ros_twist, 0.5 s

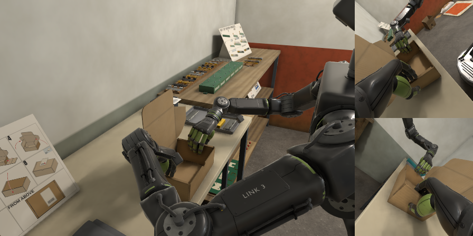R 460 -109 50, 13 48 -87, 1 88 48, 14, tips 14 32 123, 21 61 125, 3 62 126, -13 64 121, -27 66 110. L 467 134 94, 4 -8 -100, 1 100 -8, 22, tips 15 -28 124, 21 -65 125, 4 -66 125, -12 -66 121, -27 -68 110. Base. Camera 113 716 638, 42 -79 -44, -88 -47 -2

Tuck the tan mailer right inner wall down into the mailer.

right_twist: {linear: {x: -0.001, y: 0.008, z: -0.008}, angular: {x: -0.67, y: 0.02, z: 0.02}}
right_gripper: {position: 0.000}
right_thumb: {thumb_x: 0.000, thumb_y: 0.000, thumb_z: 0.000}
right_index: {index_x: 0.000, index_y: 0.000, index_z: 0.000}
right_middle: {middle_x: 0.000, middle_y: 0.000, middle_z: 0.000}
right_ring: {ring_x: 0.000, ring_y: 0.000, ring_z: 0.000}
right_little: {little_x: 0.000, little_y: 0.000, little_z: 0.000}
left_twist: {linear: {x: 0.000, y: 0.000, z: 0.000}, angular: {x: 0.00, y: 0.00, z: 0.00}}
left_gripper: {position: 0.028}
left_thumb: {thumb_x: 0.000, thumb_y: 0.000, thumb_z: 0.000}
left_index: {index_x: 0.000, index_y: 0.000, index_z: 0.002}
left_middle: {middle_x: 0.000, middle_y: 0.000, middle_z: 0.000}
left_ring: {ring_x: 0.000, ring_y: 0.000, ring_z: 0.000}
left_little: {little_x: 0.000, little_y: 0.000, little_z: 0.000}
cmd_vel: {linear: {x: 0.000, y: 0.000}, angular: {z: 0.000}}
